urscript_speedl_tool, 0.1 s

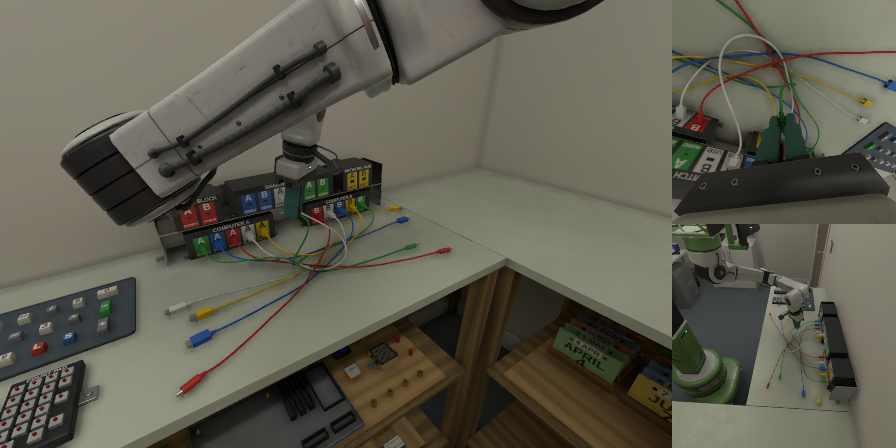R -103 271 617, -19 98 7, -36 0 -93, 10. Base. Camera 419, -1 45 89, 100 3 0

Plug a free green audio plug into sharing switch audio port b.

speedl(in_tool([0.031, -0.185, -0.032, 0.15, 0.05, 0.69]), a=5)
rq_move(255)
set_base([0.000, 0.000, 0.00])
